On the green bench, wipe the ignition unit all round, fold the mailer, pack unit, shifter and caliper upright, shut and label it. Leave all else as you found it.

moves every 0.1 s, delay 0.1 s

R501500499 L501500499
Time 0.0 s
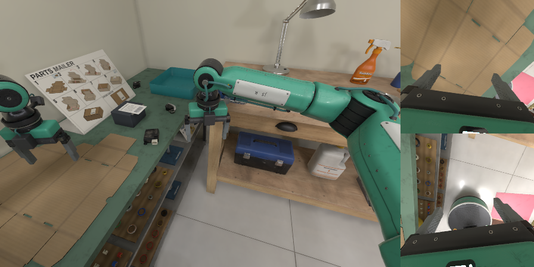C540 R505599359500600500600500509110e595557329 L390601338500600501600500510110e343559258 E493539

R501499499 L501498499
R501496499e491497503 L501495499e501497503
R501490499e491492503 L502490499e501492503
R502485499e491487503 L502485499e501487503
R502481499e491484503 L502480499e501485503
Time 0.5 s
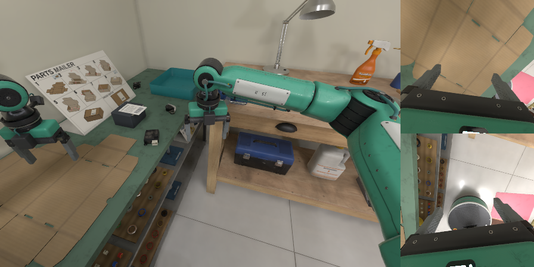C540 R505598359500600500600500509110e595556329 L390600337500600501600500510110e343559258 E493539

R501477499e490481503 L501476499e501483504
R501477499e490481503 L501477499e501482504
R501480499e490482503 L501480499e501482504
R501483499e490484503 L502482499e500484503
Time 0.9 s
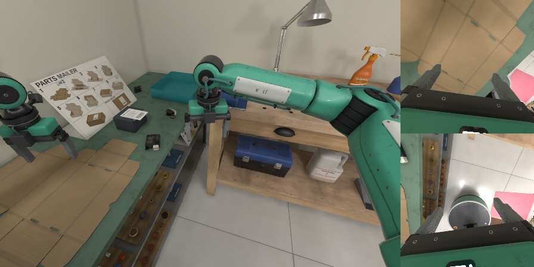C540 R505597359500600500600500509110e595555329 L390599337500600501600500510110e343557258 E493539

R501482499e490483503 L502481499e500483503
R501480498e490481503 L501480499e500482503
R501477498e490479503 L501477499e501480504
R501478499e490480503 L502478499e501480504
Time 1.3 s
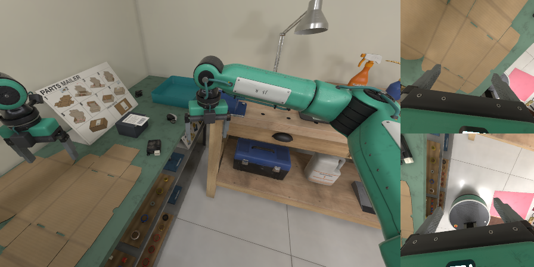C540 R505597358500600500600500509110e595555329 L390599337500600501600500510110e343558258 E493539

R502480499e490482503 L502479499e501482504
R502484499e490484503 L501482499e500485503
R501482499e490483504 L501480499e501483503
R501479499e489480504 L502479499e501480503
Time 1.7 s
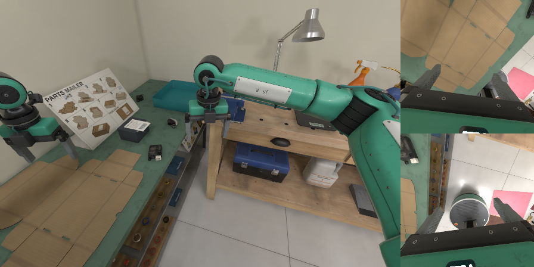C540 R505598358500600500600500509110e596556329 L390599337500600501600500510110e343559258 E493539

R501477499e490478504 L502477499e501479503
R502476499e490478503 L502476498e501479503
R502479499e489482504 L501479499e501482503
R501481499e489482504 L501480499e501483503
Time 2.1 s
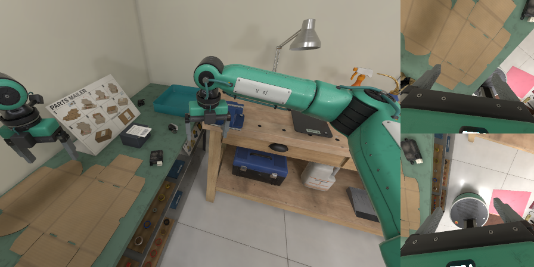C540 R505597358500600500600500509110e596555329 L390598337500600501600500510110e343557258 E493539

R501479499e489480504 L502478499e501481503
R501478498e489479504 L502477499e501479503
R502477498e489479504 L502476499e501479503
R502477499e489479504 L502477499e501479503
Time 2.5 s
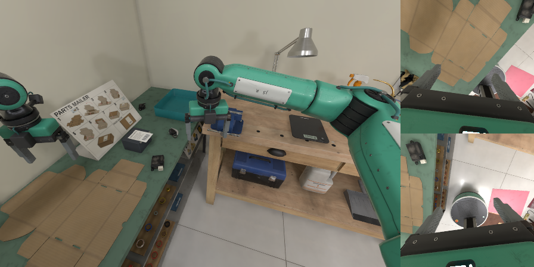C540 R505598358500600500600500509110e596555328 L390599337500600501600500510110e344558258 E493539

R501477499e489478504 L502477499e501479503
R501479499e489479504 L501478499e501479503
R501482499e489481504 L501482499e501480503
R501487499e489486504 L502487498e501485503
